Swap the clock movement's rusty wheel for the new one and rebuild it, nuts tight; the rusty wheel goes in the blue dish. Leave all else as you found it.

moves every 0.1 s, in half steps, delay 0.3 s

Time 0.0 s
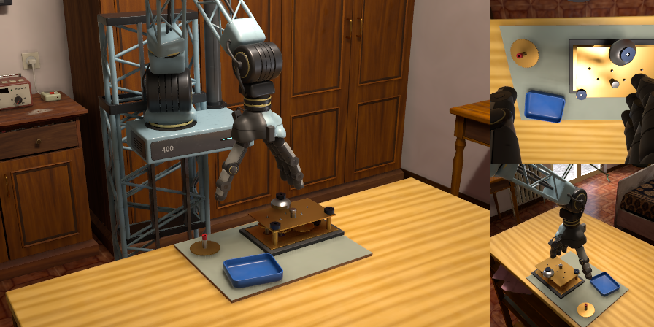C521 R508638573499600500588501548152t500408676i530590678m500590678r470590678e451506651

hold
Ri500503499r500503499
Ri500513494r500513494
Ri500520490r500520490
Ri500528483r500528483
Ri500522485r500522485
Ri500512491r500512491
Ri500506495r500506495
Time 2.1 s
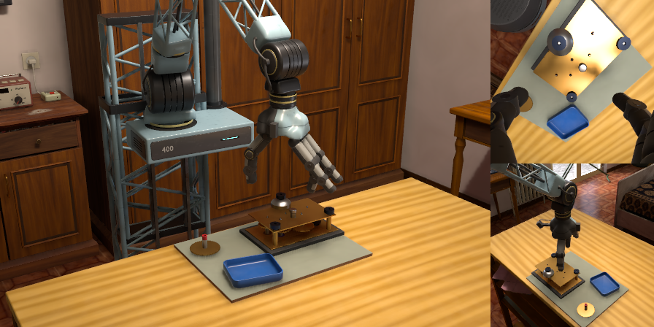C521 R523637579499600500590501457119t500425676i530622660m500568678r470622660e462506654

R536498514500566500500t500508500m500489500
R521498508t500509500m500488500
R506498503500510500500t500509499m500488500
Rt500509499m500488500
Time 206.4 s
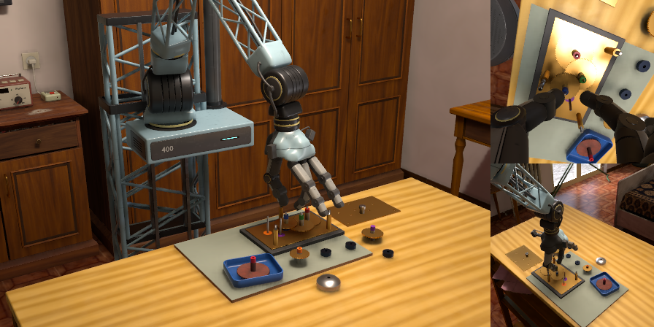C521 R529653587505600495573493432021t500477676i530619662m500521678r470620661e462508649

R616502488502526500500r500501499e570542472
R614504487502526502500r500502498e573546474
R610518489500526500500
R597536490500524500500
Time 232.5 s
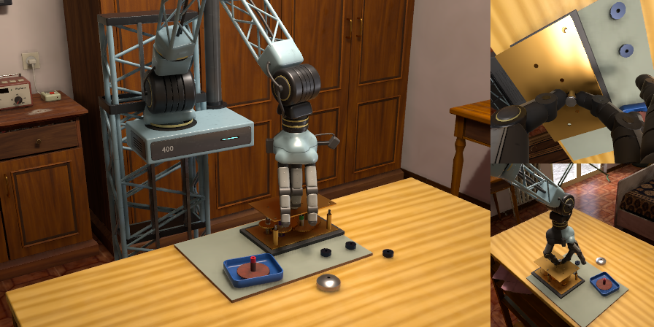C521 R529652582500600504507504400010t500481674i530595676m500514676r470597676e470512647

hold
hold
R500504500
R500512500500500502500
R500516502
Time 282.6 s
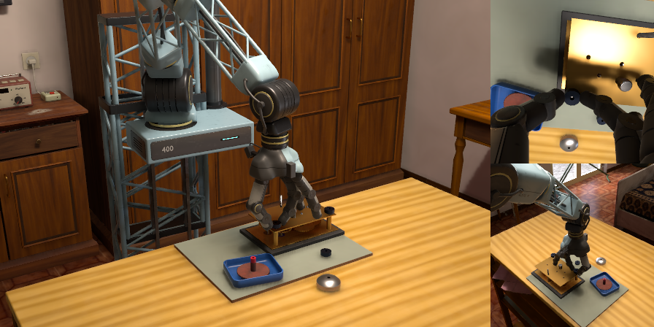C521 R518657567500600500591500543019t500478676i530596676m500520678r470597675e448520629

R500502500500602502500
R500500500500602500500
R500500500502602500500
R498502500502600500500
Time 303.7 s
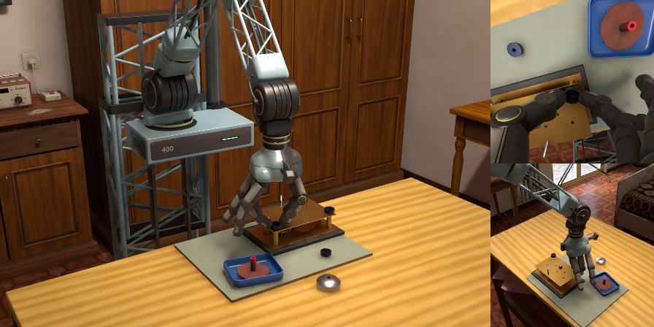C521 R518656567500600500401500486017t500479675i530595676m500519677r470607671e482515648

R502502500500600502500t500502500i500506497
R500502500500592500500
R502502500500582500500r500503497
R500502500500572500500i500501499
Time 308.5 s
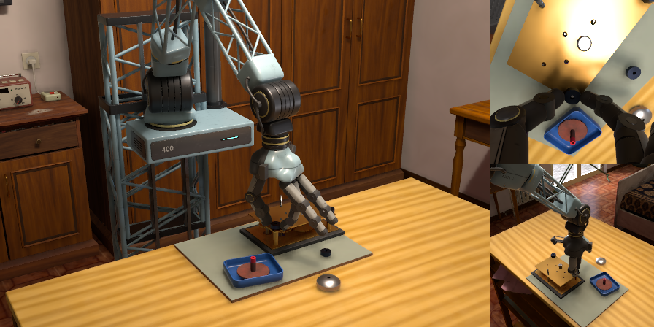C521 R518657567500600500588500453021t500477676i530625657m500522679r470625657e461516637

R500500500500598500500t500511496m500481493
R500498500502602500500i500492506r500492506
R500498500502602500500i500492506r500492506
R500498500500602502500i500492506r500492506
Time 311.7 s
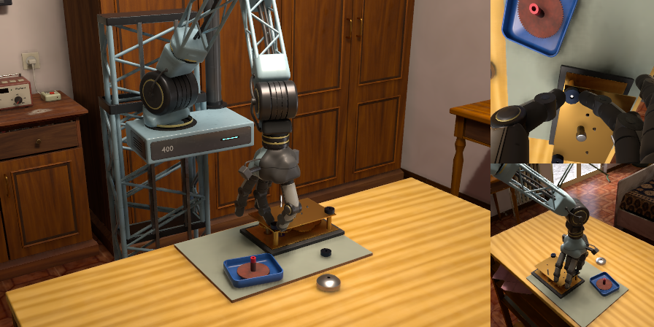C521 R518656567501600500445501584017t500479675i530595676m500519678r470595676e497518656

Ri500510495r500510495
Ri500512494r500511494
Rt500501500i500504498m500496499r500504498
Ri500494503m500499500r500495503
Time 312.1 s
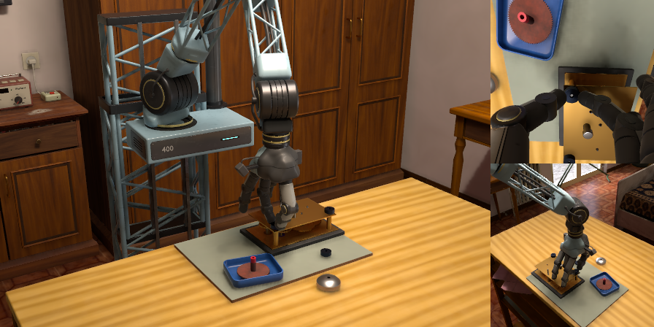C521 R518656567500600500449500586016t500480675i530598675m500519678r470598675e498518657

R500504500500496500500t500499500i500491504m500500501r500492504
R500504500500494500500m500501500
Rt500499500
R500504500500496500500t500498500
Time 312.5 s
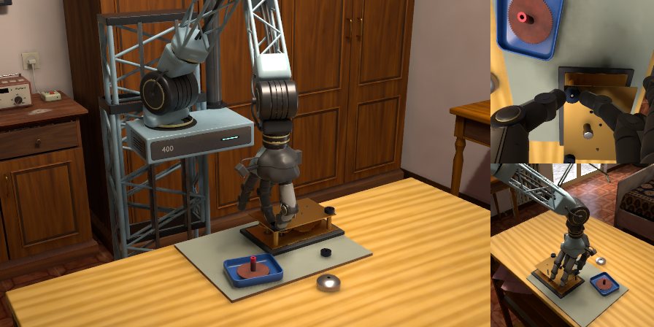C521 R518656567500600500449500586018t500479675i530601673m500520678r470602673e498518656

R500498500500496500500t500495500m500503499
R500486500t500489501i500512494m500509500r500512493
R506472491500488500500t500486501i500517491m500513500r500517490
R519464471500466500500t500486501i500516490m500513501r500516490
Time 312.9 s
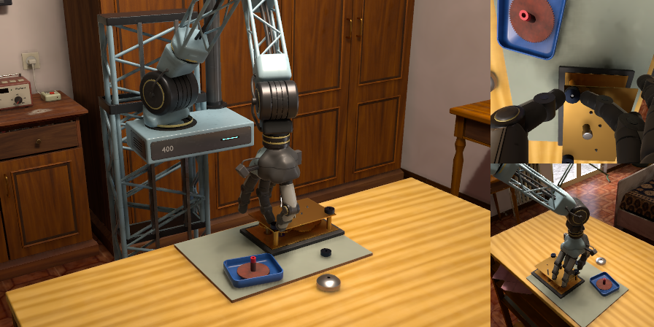C521 R518656567500600500446500584022t500477675i530597675m500522678r470597675e497518656

R537470448500438500500t500488500i500515489m500511500r500513491
R551482428500416500500t500493500i500512490r500510493
R559494419500402500500i500509493r500508494
R561498415498398498500i500505496m500501500r500506495
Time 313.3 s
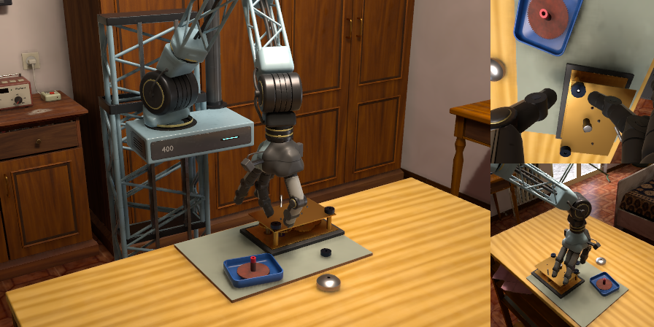C521 R521651564500600500434500575047t500464676i530613666m500534678r470613666e496518656

R561504415498398498500r500504497
R559510415498400498500i500501499
R556526420498404498500
R548550431498418498500
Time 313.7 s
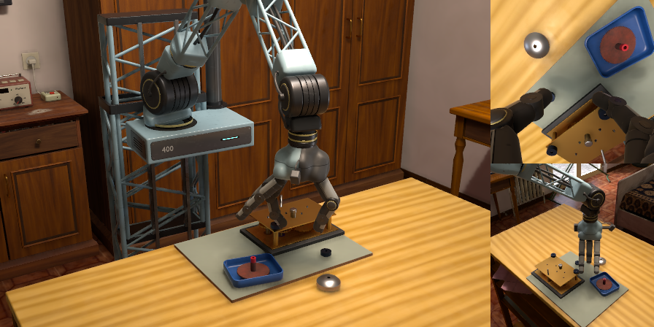C521 R534649546499600500400499509057t500459676i530624657m500539678r470624658e496528640

R538566448498438498500
R523568472498466498500
R510554488498486498500
R502528498
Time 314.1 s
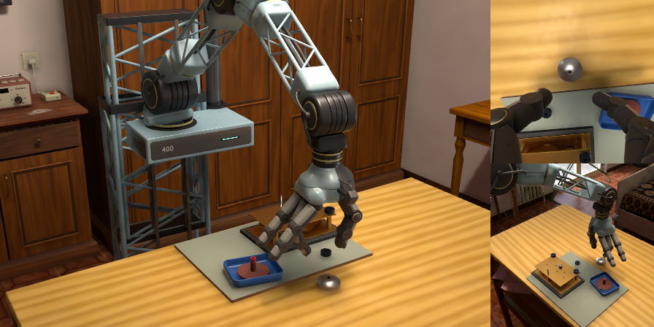C521 R543656533499600500410499457057t500459676i530625657m500539678r470625657e497538629

hold
hold
hold
R500510502500506500500
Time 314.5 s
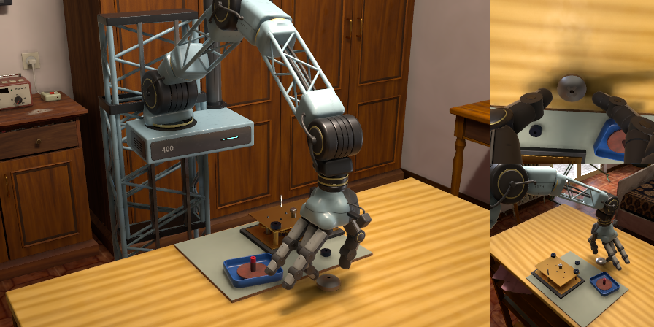C521 R545665530500600500415500447057t500459676i530625657m500539678r470625657e499546622

R499522504500510500500
R499528504500508500500
R500526502500504500500
R498524500
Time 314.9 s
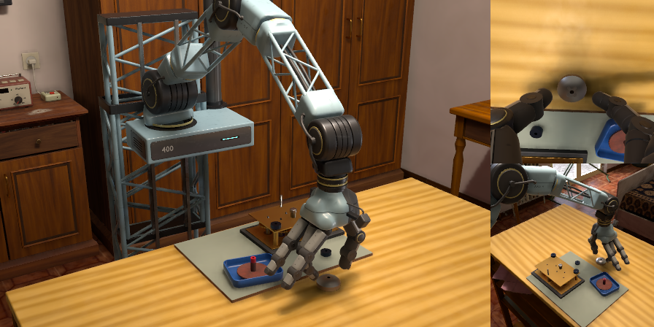C521 R545666530500600500413500450057t500459676i530625657m500539678r470625657e499547622

R498522500
R500514500
hold
R500500500
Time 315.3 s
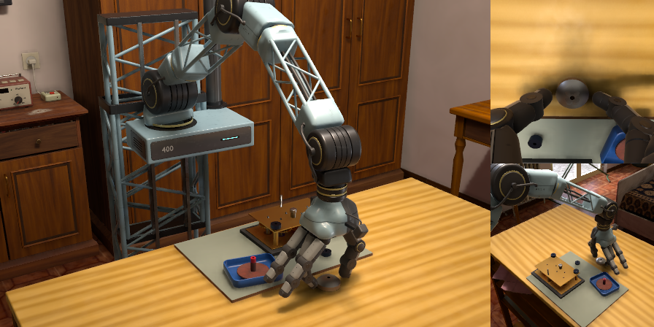C521 R545671530500600500413500452057t500459676i530625657m500539678r470625657e500548622

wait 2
Rt500503500m500497500
R500500500500498500500t500505500m500495500
R500500500500496500500
Rt500505500m500495500
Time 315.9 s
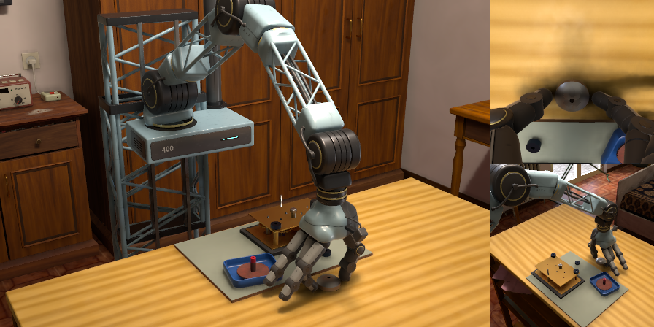C521 R545672530500600500413500452056t500459676i530625657m500539678r470625657e500549621

R500500500500496500500t500504500m500496500
Rt500500501m500499500
R500500500500496500500t500502499i500498502m500495499r500499501
Rt500505499i500493506m500490498r500495504
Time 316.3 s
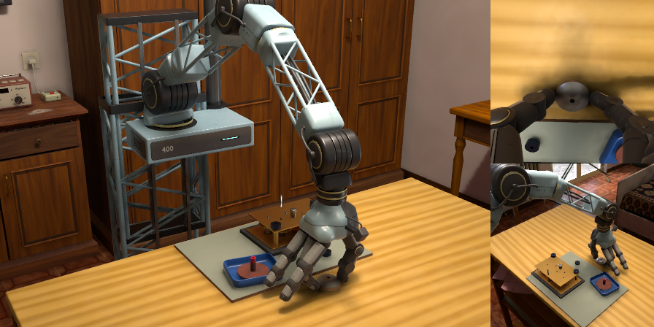C521 R545672530500600500414500449047t500464676i530625657m500535678r470625657e500549621

Rt500508498i500493506m500488497r500491508
Ri500492506
Rt500509498i500492506m500489497r500492506
Ri500492506r500492506
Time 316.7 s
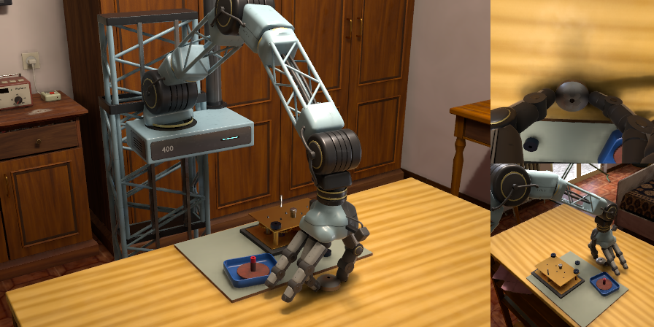C521 R545672530500600500415500448046t500464676i530621660m500533678r470621660e500549621

Ri500492505r500492506
R500490500i500492505r500492505
R500472500i500492505r500496503
R500442502500498500500i500492505
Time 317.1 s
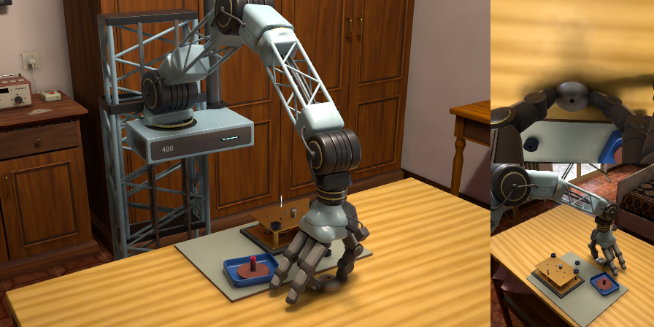C521 R545672530500600500415500448045t500465676i530610668m500533678r470611668e500549621

R499416506t500507499i500492504m500492499r500498501
R493404519t500505500m500494500r500501499
R487404540t500497502i500524483m500505503r500518485
R483428550t500499502m500503503
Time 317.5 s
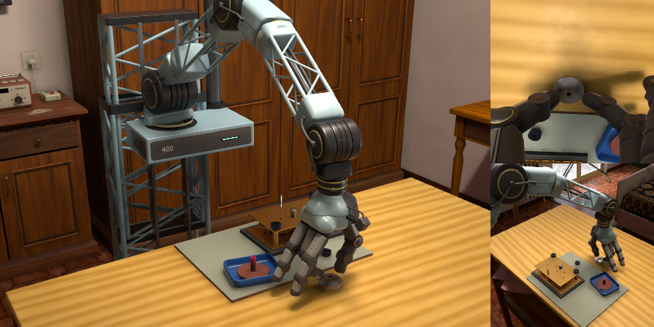C521 R545665531500600500415500447028t500472674i530602673m500523675r470607671e499546622

R490464533t500502501m500500502
R496496510502500500500
Rt500505500m500495500
Rt500504500m500495500
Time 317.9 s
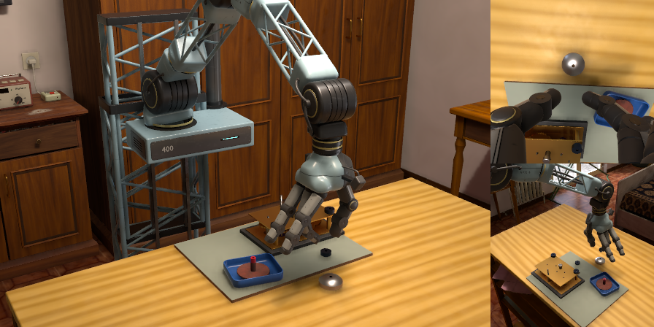C521 R542648539500600499415500447028t500473676i530622659m500524678r470617663e494533632

R500498502t500504500m500495500
Rt500504500m500495500
R500500500t500504500m500495500
Rt500504500m500495500
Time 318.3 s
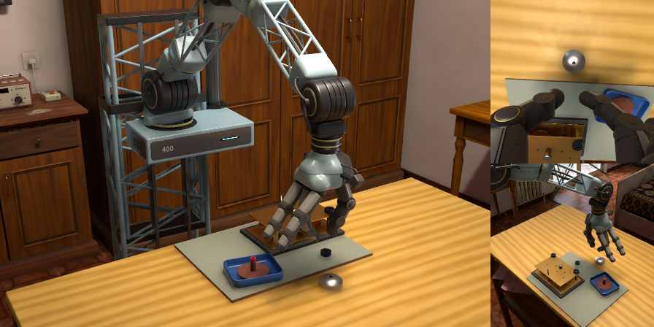C521 R542648538500600500415500447017t500478676i530624657m500518678r470619662e495533632

Rt500504500m500495500
Rt500504500m500495500
Rt500504500m500495500
Rt500504500m500495500
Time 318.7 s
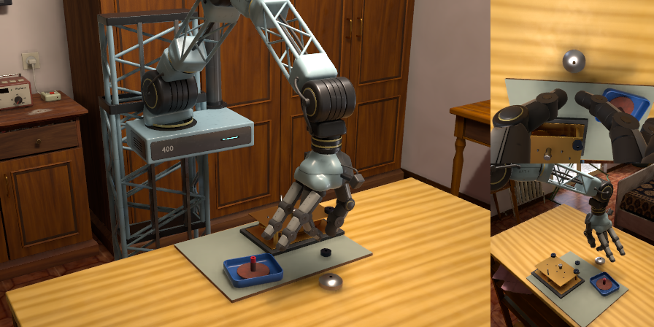C521 R542648538500600500415500447009t500481675i530624657m500513678r470619662e495533632

R501504496t500497500m500507500
R506514491t500492500m500512500
R509524485t500489500m500515500
R511528482t500488500m500514500
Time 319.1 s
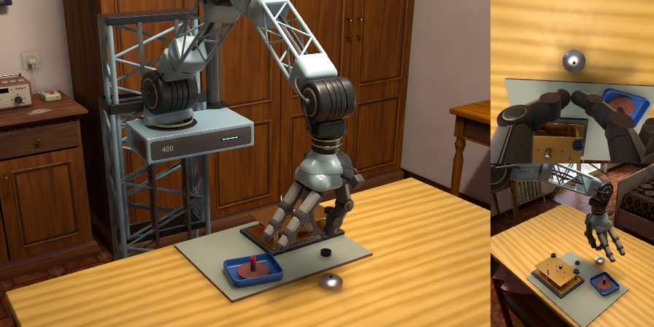C521 R542648538500600500415500447000t500486676i530624657m500508678r470619662e495533632

R509528481t500488500m500512500
R509526483t500488500m500512500
R509528485t500487500m500512500
R506528487t500489500m500510500
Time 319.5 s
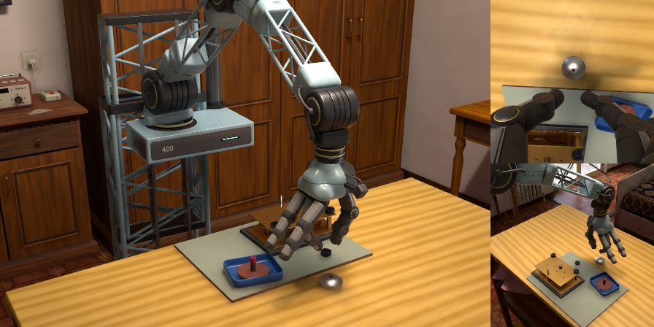C521 R544653535500600500415500447027t500474676i530624657m500524678r470619662e496537629

R506528489
R503530492
R503530494
R500530498
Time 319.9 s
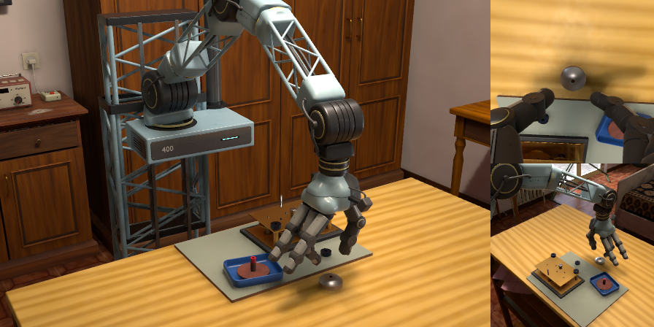C521 R546658532500600500415500447053t500461676i530624657m500537678r470619662e498542626

R500522500
hold
R498500500
R498500500
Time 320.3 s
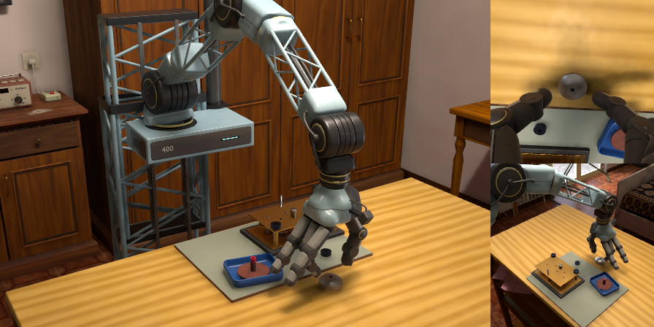C521 R546665531500600500415500447057t500459676i530624657m500539678r470619662e499545624

hold
R500502500
R500510500500506500500
R500522500500510500500
R500528500
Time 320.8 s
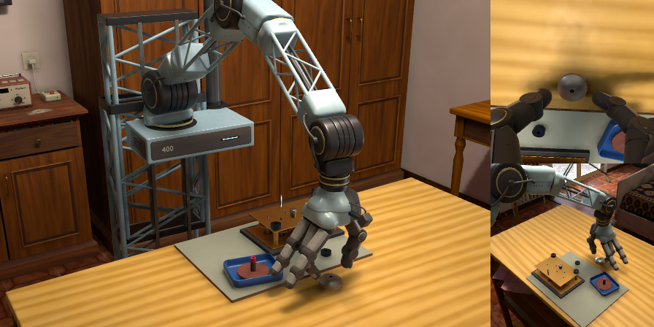C521 R546665531500600500415500447057t500459676i530624657m500539678r470619662e500546623

R500526500
R500522500
R500520500
R500512500
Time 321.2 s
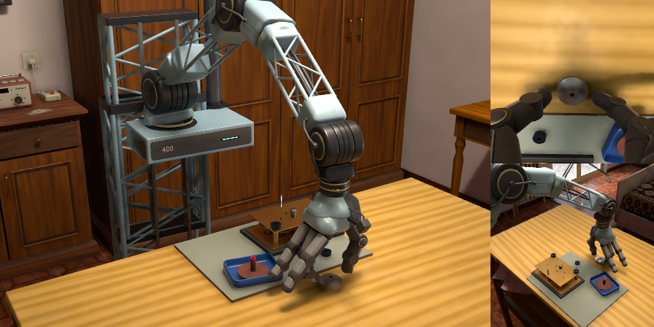C521 R546669531500600500413500451057t500459676i530624657m500539678r470619662e501547623

hold
R500504500
hold
hold
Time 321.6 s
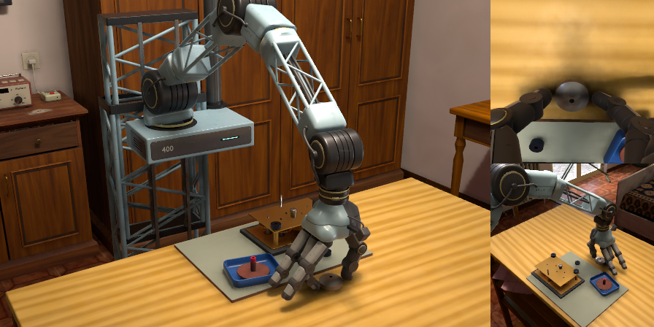C521 R546672531500600500413500451057t500459676i530624657m500539678r470619662e501549622

Rt500503500m500497500
R500504500500498500500t500505500m500496500
hold
R500502500500496498500t500505500m500496500
R498502500500496500500t500505500m500496500
R500504500500496500500t500505500
R502504500500496500500t500505500m500496500
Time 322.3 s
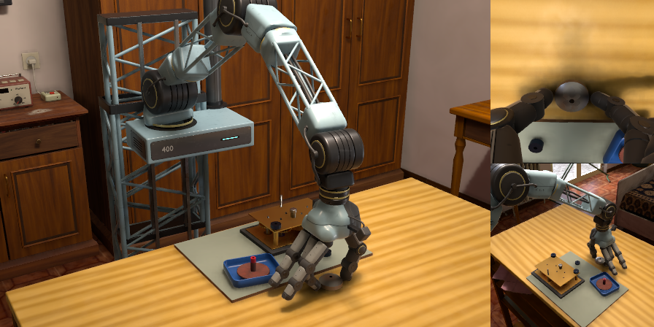C521 R546672531500600500413499450052t500461676i530624657m500536678r470619662e501549622

Rt500501500m500498500
R498504500500498500500t500503499i500497503m500493499r500504497
Rt500506498i500493506m500489497r500499501
Rt500507498m500488497r500495504
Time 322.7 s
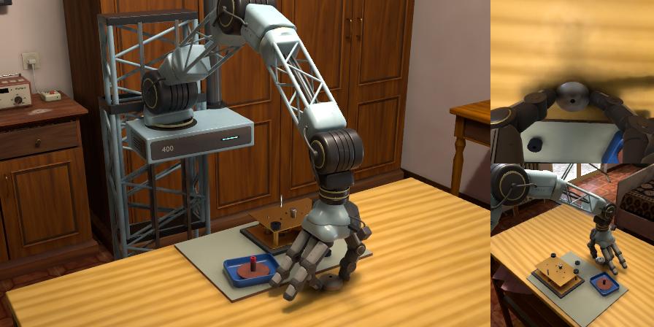C521 R546672531500600500414500448047t500465676i530624657m500535678r470619662e501549622

Rt500508499i500492506r500491507
Ri500492506m500489498r500491506
R500492500i500492506r500494504
R500474500t500508498i500492505r500494504
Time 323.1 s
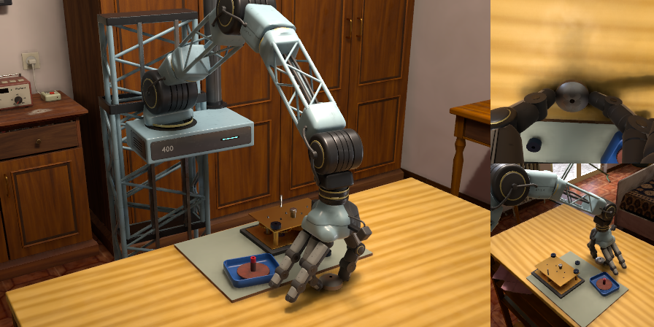C521 R546672531500600500415500448045t500465675i530619662m500533677r470619662e501549622

R500444502i500492505r500492505
R499414504i500492505
R493400517t500507498i500492505
R487400538
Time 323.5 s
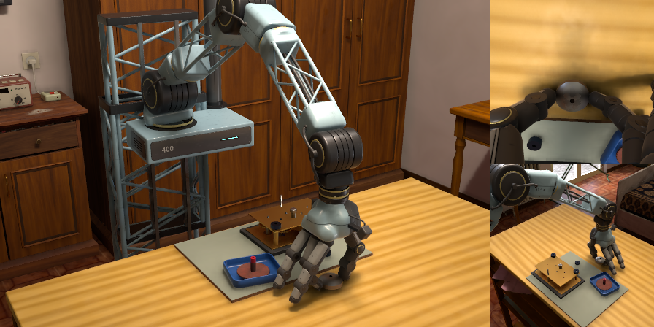C521 R546670531500600500415500448044t500465676i530608669m500533678r470608670e500547623

R477418565r500498501
R470446588
R464474601
R461490607r500498501
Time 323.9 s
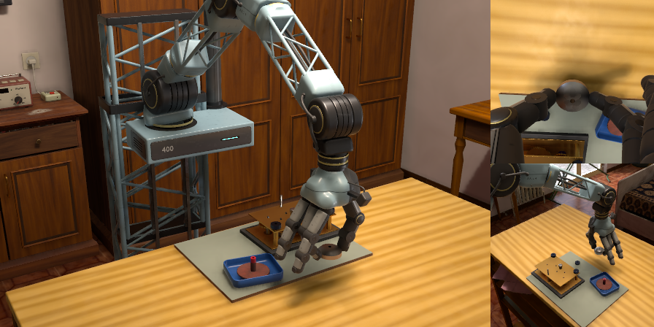C521 R545653535500600499415500448044t500466676i530601674m500533678r470602673e497538629

R461496609502498502500
R459498609
R461498609
R461496607
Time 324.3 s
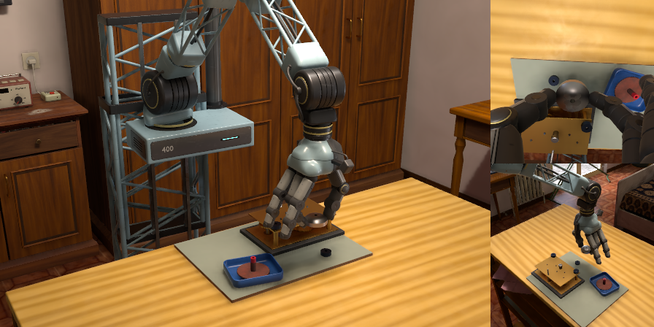C521 R538646553501600499415500448044t500466676i530599675m500533678r470601674e491522643

R463498607
R461500607
R465504597
R473510576
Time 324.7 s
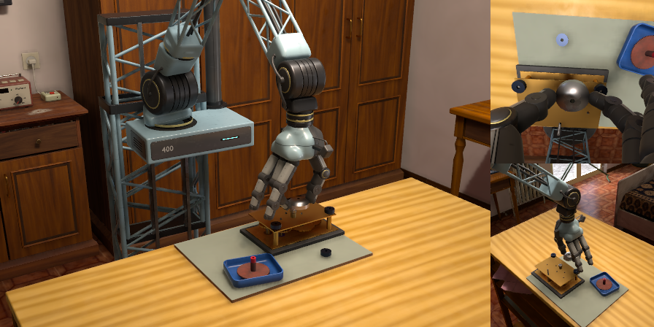C521 R530646575500600499415500447044t500466676i530599675m500533678r470600674e484511658

R484510548
R492506521
R497500506
hold
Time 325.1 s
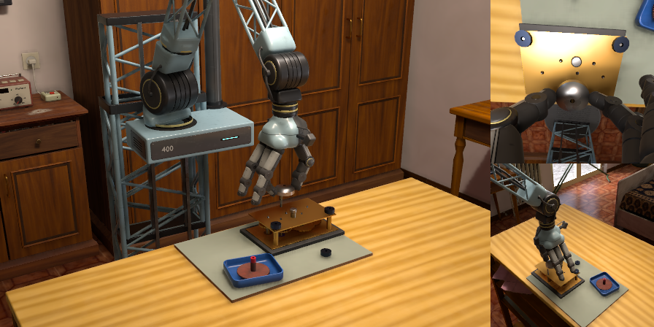C521 R523647594500600499415500447044t500466676i530599675m500533678r470600675e477504669

hold
R498512500
R498524500
R498532500
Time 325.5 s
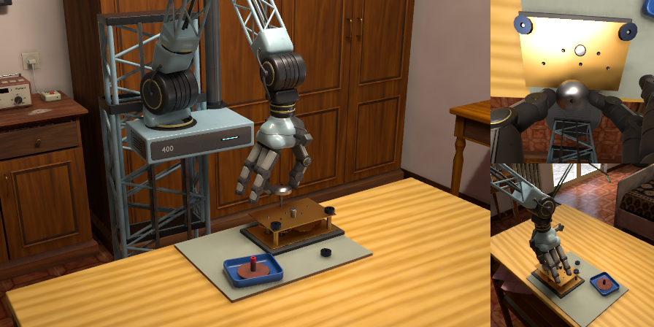C521 R522648597500600500415500447044t500466676i530599675m500533678r470600675e476503670

R500528500
R500524502
R500518500
R500516500
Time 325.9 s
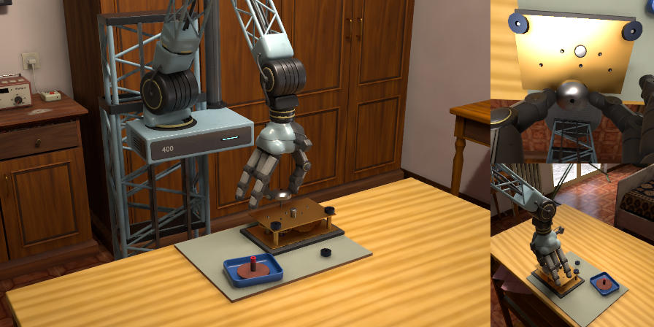C521 R522652597500600500415500447044t500465676i530599675m500533678r470600675e478504668

R500516500
hold
hold
hold
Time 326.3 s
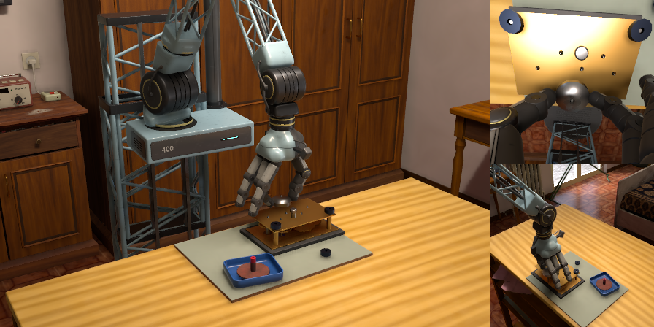C521 R522657597500600500415500447044t500465676i530599675m500533678r470600675e480506666

R500502502t500505499m500491498r500499500
R500502500500502500500t500502500m500497500
R500502500500504500500t500499500m500501500r500501500
R500502500500504500500r500501500
R500502500500504500500t500499500m500501500
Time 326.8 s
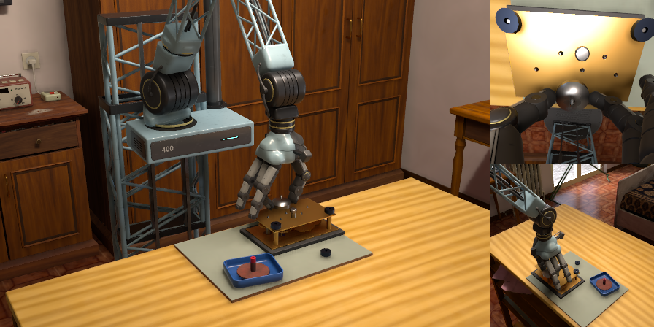C521 R522658597500600500415500447044t500466676i530599675m500533678r470599675e481506666

R500500500t500499500m500501500
R500490500500500500500t500497500m500503500
R498478500500498500500t500495500m500505500
R498470500500496500500i500502499m500504500r500501499
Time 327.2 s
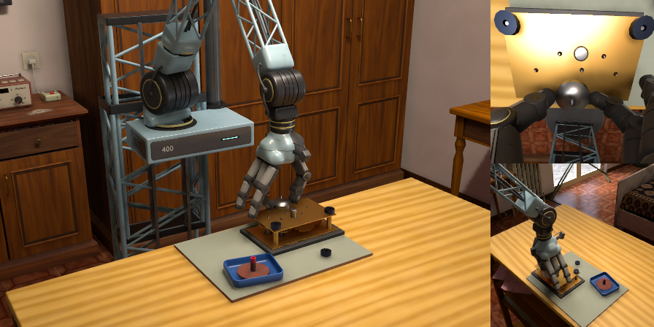C521 R522657597500600500414500449047t500464676i530599675m500535678r470600675e481506666

R500472500500494500500i500513492m500502500r500513492
R502482500i500519488r500515491
R500492500i500518487r500515490
Ri500512491r500511492
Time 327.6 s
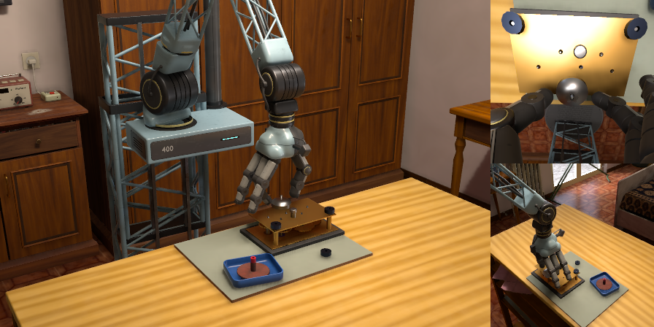C521 R522653597500600500415500448055t500460676i530600674m500539678r470600674e479505667

Rt500499500i500508493r500508493
Rr500508493
R505492493500486500500t500503500i500502498m500497500
R514482476500462500500t500507500m500494500
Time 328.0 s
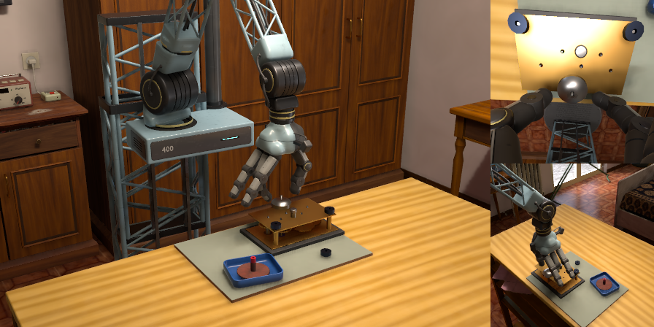C521 R522652597500600500415500447056t500459676i530621660m500539678r470618663e478504669

R525478460500436500500t500510500i500504496m500490500
R531484449500416500500t500501500m500499500
R536492443500408500500t500503499i500502498m500495499r500498502
R537496441500404500500t500501500i500504496m500499500r500501500
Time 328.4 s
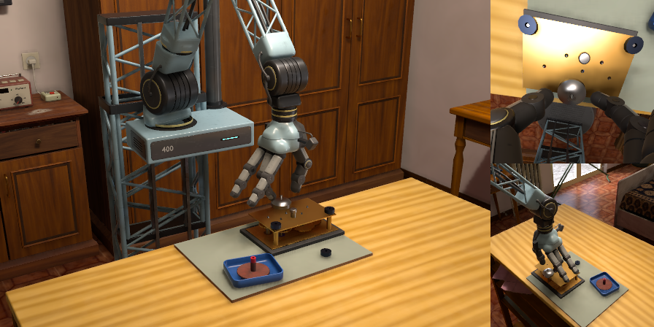C521 R525649593500600500430500428046t500464676i530621660m500534678r470624657e478505666

R537500441500404498500t500504500m500496500
R537500441500404498500t500504501m500497501
R537500439500404498500t500504501m500496501
R539504440498402498500t500502499i500504496m500496499r500499500
